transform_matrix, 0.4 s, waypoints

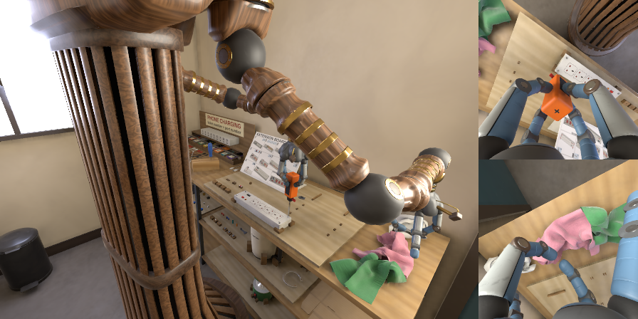R 501 -699 130, 0 0 -100, -15 99 0, 13, tips 0 -16 163, 146 0 158, 0 16 163, -146 0 158. L 403 -273 239, 1 0 -100, -92 40 -1, 35, tips 0 25 179, 27 -1 178, 0 -30 179, -27 0 178. Camera -393 -626 677, 72 58 -37, 63 -78 0
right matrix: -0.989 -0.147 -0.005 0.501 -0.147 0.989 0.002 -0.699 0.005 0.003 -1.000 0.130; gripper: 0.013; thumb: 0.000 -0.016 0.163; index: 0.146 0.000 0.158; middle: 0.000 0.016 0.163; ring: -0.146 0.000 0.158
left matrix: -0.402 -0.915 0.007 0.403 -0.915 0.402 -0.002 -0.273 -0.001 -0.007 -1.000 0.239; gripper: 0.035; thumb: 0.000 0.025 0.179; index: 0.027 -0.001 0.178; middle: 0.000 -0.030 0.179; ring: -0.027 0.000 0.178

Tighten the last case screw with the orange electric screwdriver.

right matrix: -0.989 -0.147 -0.005 0.501 -0.147 0.989 0.002 -0.698 0.005 0.003 -1.000 0.130
left matrix: -0.403 -0.915 0.006 0.402 -0.915 0.403 -0.003 -0.273 0.000 -0.006 -1.000 0.234; gripper: 0.019; thumb: 0.002 -0.003 0.162; index: -0.013 -0.003 0.150; middle: 0.000 0.013 0.151; ring: 0.010 0.000 0.153
